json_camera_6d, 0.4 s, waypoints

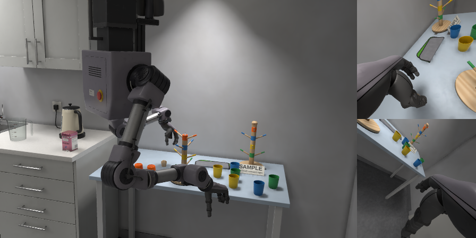R 164 372 1343, 21 96 19, 64 -28 71, 96, tips 15 -12 123, 26 105 124, 5 106 125, -11 40 66, -27 37 59. L -46 153 2019, -4 100 -1, -66 -3 -75, 54, tips 15 -12 124, 24 -81 125, 5 -81 125, -11 -40 66, -27 -38 60. Base. Camera 1568, 3 -98 -22
{"right": {"position": [0.164, 0.372, 1.343], "rotation": [-0.736, 0.030, 0.677, 0.644, -0.279, 0.712], "gripper": 0.096, "thumb": [0.015, -0.012, 0.123], "index": [0.026, 0.105, 0.124], "middle": [0.005, 0.106, 0.125], "ring": [-0.011, 0.040, 0.066], "little": [-0.027, 0.037, 0.059]}, "left": {"position": [-0.046, 0.153, 2.019], "rotation": [0.750, 0.021, -0.661, -0.660, -0.031, -0.751], "gripper": 0.054, "thumb": [0.015, -0.012, 0.124], "index": [0.024, -0.081, 0.125], "middle": [0.005, -0.081, 0.125], "ring": [-0.011, -0.040, 0.066], "little": [-0.027, -0.038, 0.060]}, "base": [0.000, 0.000, 0.000]}

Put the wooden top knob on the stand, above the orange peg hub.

{"right": {"position": [0.164, 0.372, 1.343], "rotation": [-0.737, 0.031, 0.675, 0.642, -0.280, 0.714], "gripper": 0.096, "thumb": [0.015, -0.012, 0.123], "index": [0.026, 0.105, 0.124], "middle": [0.005, 0.106, 0.125], "ring": [-0.011, 0.040, 0.066], "little": [-0.027, 0.037, 0.059]}, "left": {"position": [-0.092, 0.229, 2.085], "rotation": [0.805, 0.151, -0.574, -0.574, -0.048, -0.817], "gripper": 0.054, "thumb": [0.015, -0.012, 0.124], "index": [0.024, -0.081, 0.125], "middle": [0.005, -0.081, 0.125], "ring": [-0.011, -0.040, 0.066], "little": [-0.027, -0.038, 0.060]}, "base": [0.000, 0.000, 0.000]}
